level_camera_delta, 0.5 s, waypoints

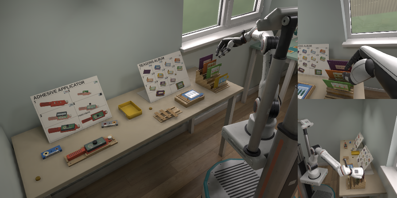R 529 683 1663, -61 75 -26, -48 -8 88, 0, tips 22 51 176, 23 80 177, 9 62 104, -14 57 92, -30 56 83. Base. Camera 924, -2 54 84, 100 4 0

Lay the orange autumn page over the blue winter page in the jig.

R518529532493502513502t500499501i500504501m500500502r500500502l500499501 B500500500
